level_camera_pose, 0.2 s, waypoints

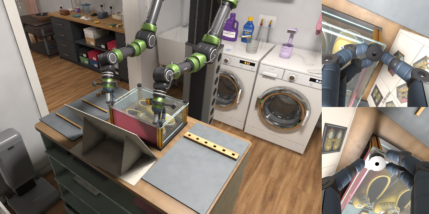R -273 720 1130, 0 100 3, -1 -3 100, 33, tips 0 -26 145, 12 25 147, -12 25 146. L -9 721 948, 1 100 3, -33 3 -94, 14, tips 0 17 144, 12 -19 146, -12 -10 145. Base. Camera 1748, 0 55 83, 100 0 0
R432680532500600503499497600033t500500500i500500500m500500500 L498680487501600503467503406014t500500500i500500500m500500500 B500500500

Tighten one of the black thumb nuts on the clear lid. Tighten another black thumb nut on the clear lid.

Ri500499500m500501500 L499680487501600503467503406000t500483493i500525489m500507497
